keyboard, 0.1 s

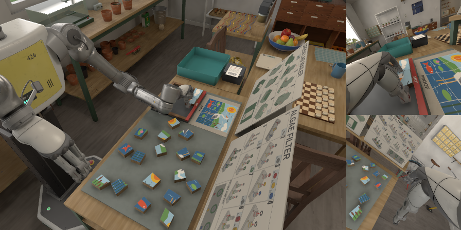R -271 492 321, 0 100 0, 89 0 -46, 104, tips 9 -10 133, 25 112 135, 7 113 135, -11 113 131. L 108 791 907, 37 92 14, -24 24 -94, 27, tips 15 -21 123, 17 -79 124, 7 -49 68, -11 -46 61. Base. Camera 835, 1 70 71, 100 -1 0

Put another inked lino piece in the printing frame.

L> w1
